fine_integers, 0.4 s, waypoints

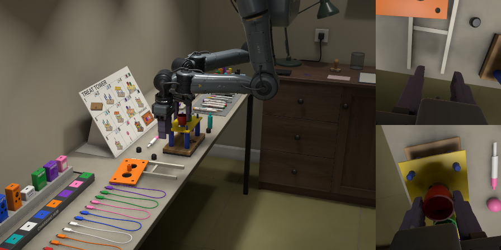R 323 90 148, 0 0 -100, 100 0 0, 42. L 322 290 151, 0 0 -100, 0 -100 0, 40. Base. Camera -352 2002 926, 30 -88 -37, -95 -32 0
32332,9006,14759,22216,22154,10,4226,32243,28998,15139,-31371,50,10,4001,0,0,0

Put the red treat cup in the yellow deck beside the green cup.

32403,8970,12699,22147,22276,-105,4039,32252,28993,15143,-31390,56,5,4001,-2,4,1
